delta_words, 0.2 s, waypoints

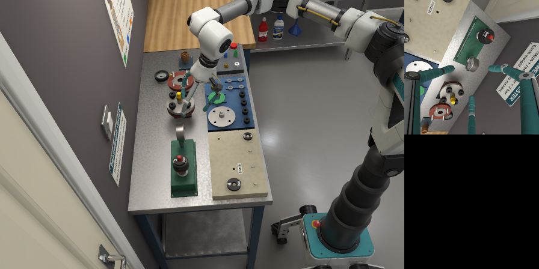R -95 862 826, -34 94 -1, -94 -34 -3, 89, tips 0 -51 200, 44 25 200, -44 26 200. Base. Camera 1145, -5 78 63, 100 6 0

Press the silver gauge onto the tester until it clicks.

R right 64 up 22 tipleft 8 open 1t500500500i500500500m500500500 B500500500
